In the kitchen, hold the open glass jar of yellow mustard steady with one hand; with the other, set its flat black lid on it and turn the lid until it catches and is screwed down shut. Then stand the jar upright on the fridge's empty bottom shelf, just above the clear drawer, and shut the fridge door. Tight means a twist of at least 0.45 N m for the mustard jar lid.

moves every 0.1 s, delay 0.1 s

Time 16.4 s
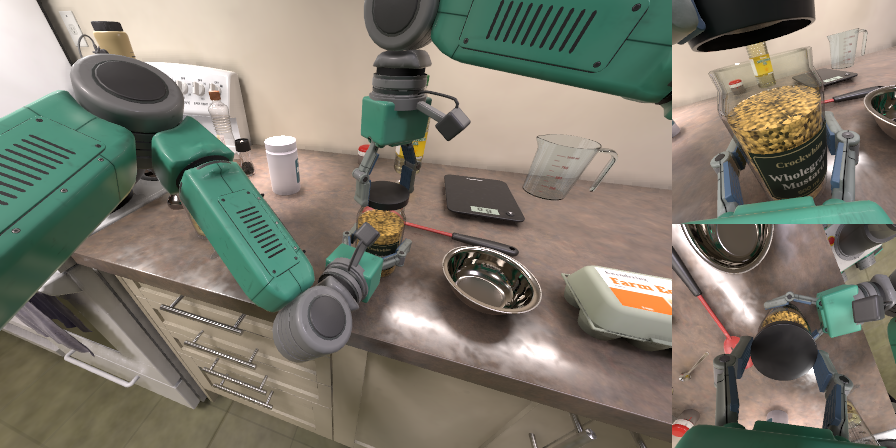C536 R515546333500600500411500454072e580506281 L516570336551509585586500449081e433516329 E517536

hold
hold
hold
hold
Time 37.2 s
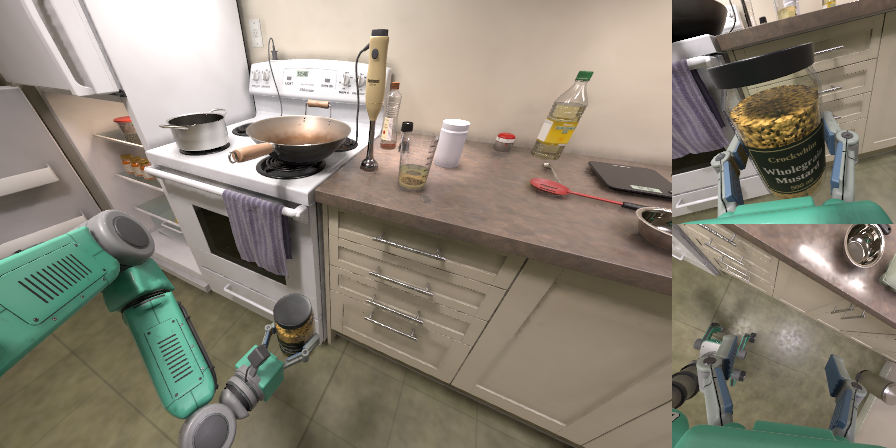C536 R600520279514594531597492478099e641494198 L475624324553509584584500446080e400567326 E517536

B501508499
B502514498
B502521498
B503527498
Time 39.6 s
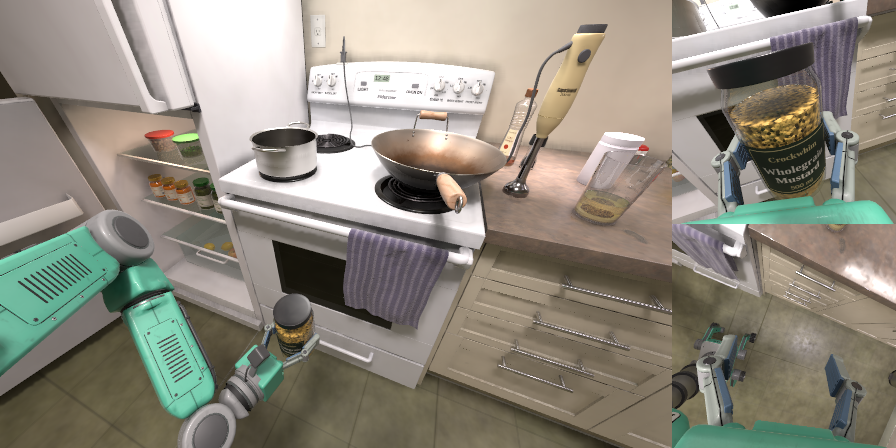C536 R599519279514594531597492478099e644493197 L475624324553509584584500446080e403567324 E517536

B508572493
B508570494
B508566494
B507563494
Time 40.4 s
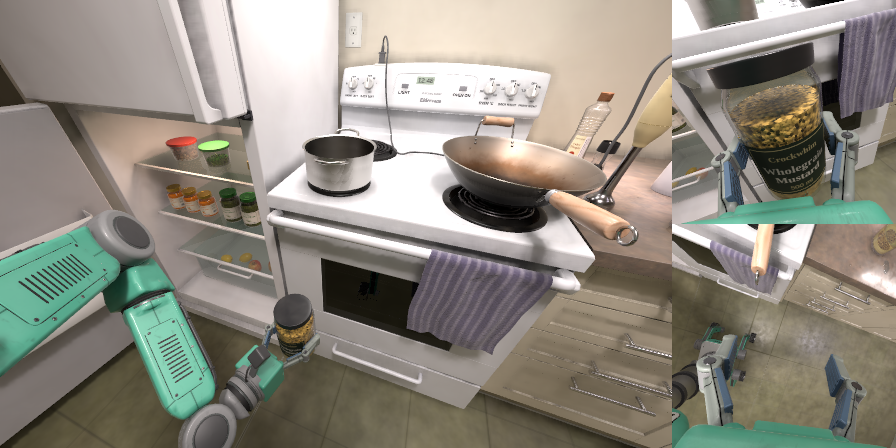C536 R600519279515594531597492478099e644494197 L476623323553508584584500446080e403567324 E517536

B505541496
B504536496
B503531497
B503525498
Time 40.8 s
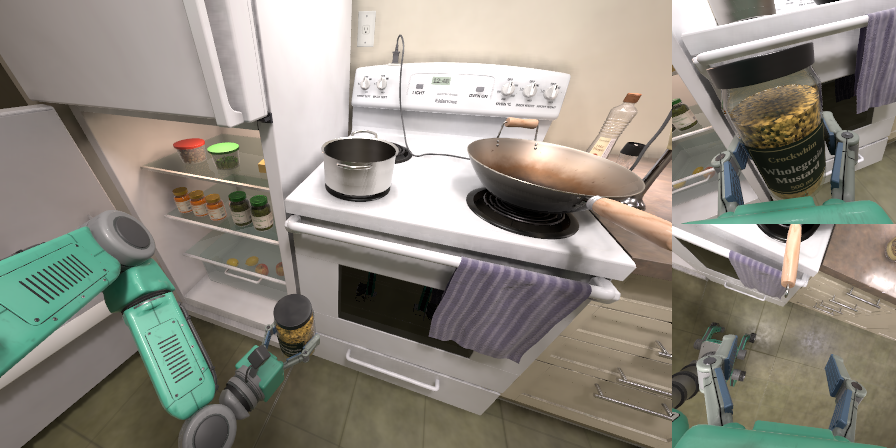C536 R600519279515594531597492478099e642494197 L476624323553508584584500446080e401567325 E517536

B502519499
B501513499
B501507499
B501504499
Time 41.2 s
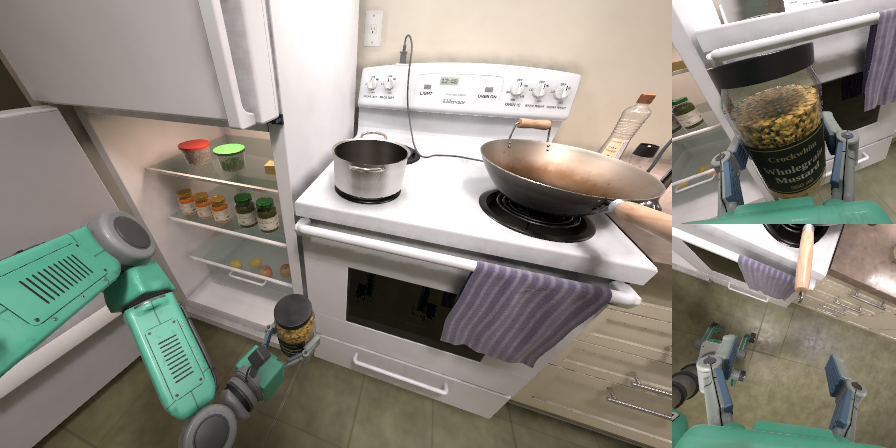C536 R600519279515594531597492478099e643494197 L476624323553508584584500446080e401567325 E517536

B503509497
B506519494
B510531491
B513542488
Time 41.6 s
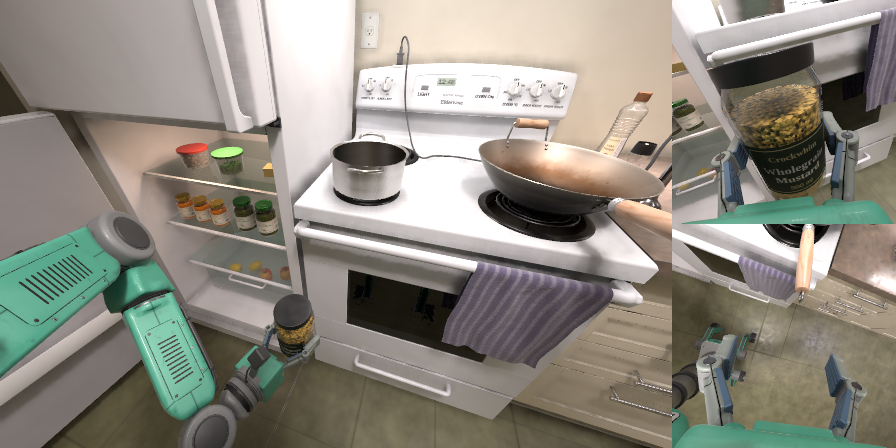C536 R599520279514594532597493478099e640494198 L474623324553509584585501447080e398567325 E517536

B516550485
B519557483
B521561482
B522564480
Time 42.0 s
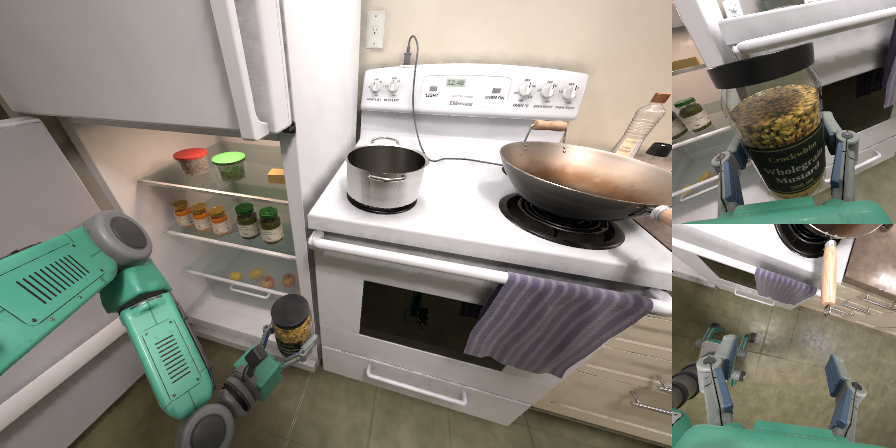C536 R598519280515594531597492478099e642492198 L474624324553508584584500447080e400567323 E517536

B523566479
B524567479
B523566480
B521563481
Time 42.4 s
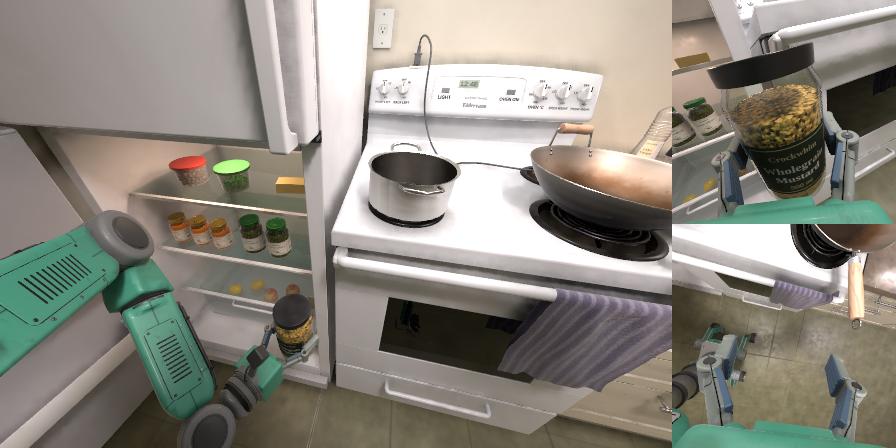C536 R599519279514594531597492478099e643493197 L475624324553508584584500446080e401567323 E517536

B520559482
B518552484
B515544487
B511535490
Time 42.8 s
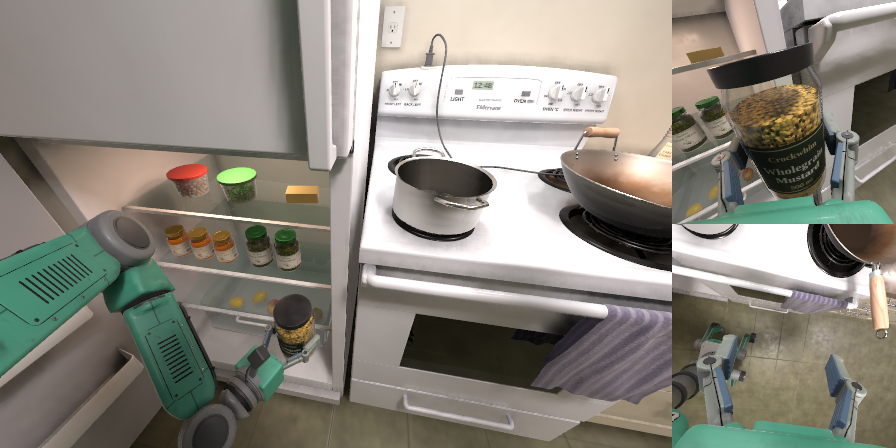C536 R600519279515594531597492478099e644494196 L476624323554508584584500446080e402567323 E517536

B508526492
B505515495
hold
hold
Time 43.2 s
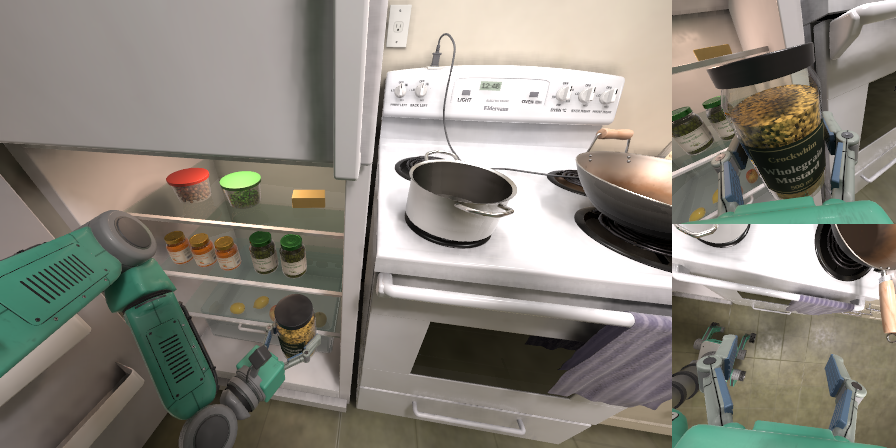C536 R601519278515594531597492478099e644494196 L477624323554508584584500446080e403567325 E517536

hold
hold
hold
hold
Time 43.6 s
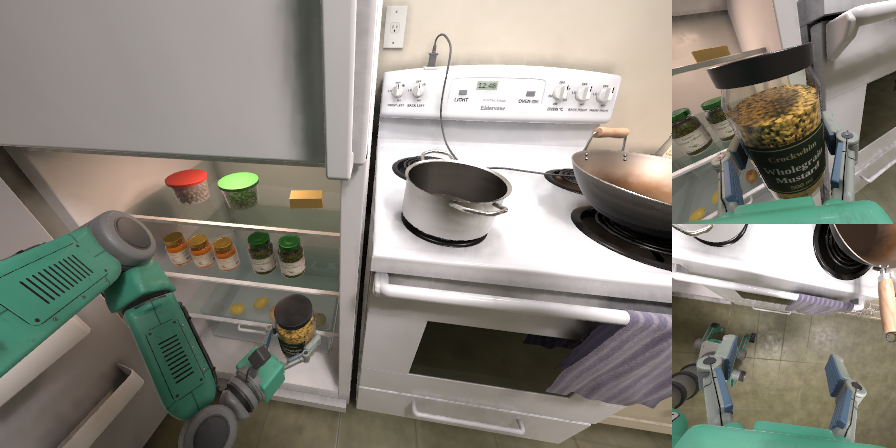C536 R600520279514594531597493478099e641494197 L475623323553509584584500446080e400567326 E517536

hold
hold
hold
hold
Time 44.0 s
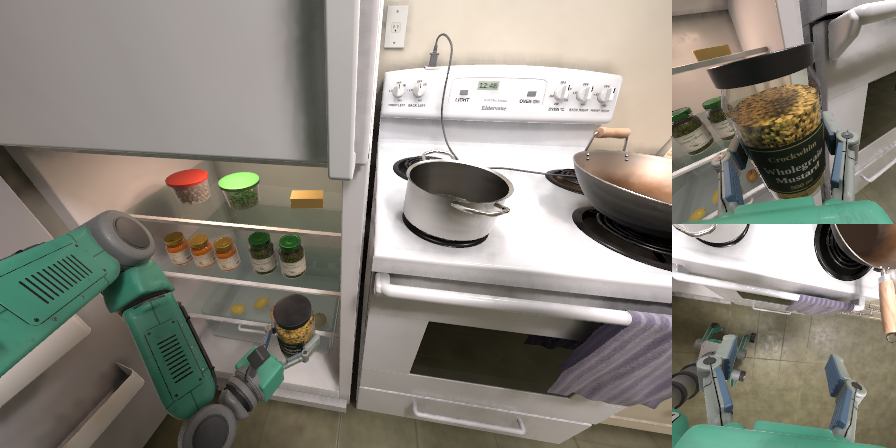C536 R600519279515594531597492478099e641494198 L475624323553508584584500446080e400567326 E517536

L500498499
R499502499e500503502 L499501499e500503500
R499508499e500509502 L499507499e499508500
R499514499e500515501 L499513499e499514500
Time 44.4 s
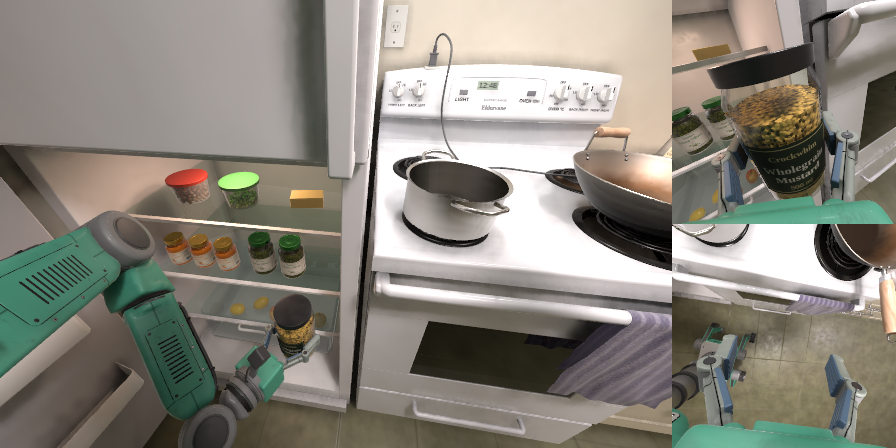C536 R600520279514594531597492478099e641493198 L475624324553508584584500446080e400567326 E517536

R499518498e500519501 L500517499e500519500
R500522498e500522501 L500521499e501522500
R500525499e501524501 L500524499e501524500
R500523499e500523501 L499522499e500523500
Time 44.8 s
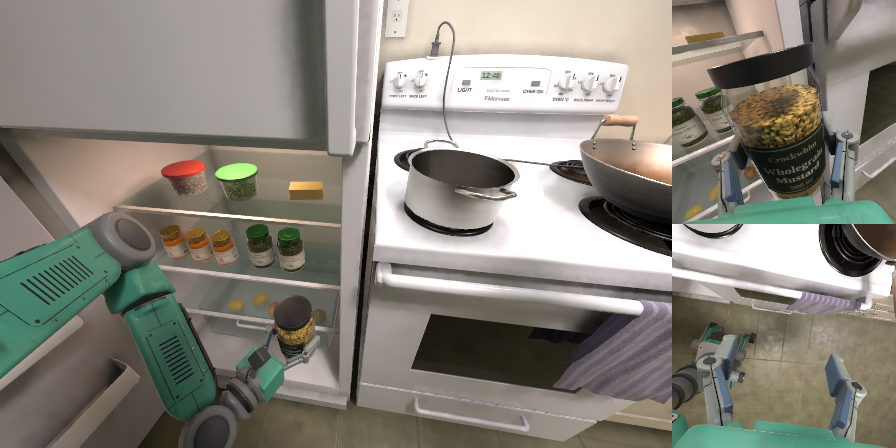C536 R600521279515594531597492478099e641493198 L475625324553508584584500446080e400567326 E517536

R499522499e500522501 L499521499e500522500
R499521498e500522501 L499519499e500521500
R499520498e500521502 L500518499e500520500
R499518499e500520502 L500517499e500519501
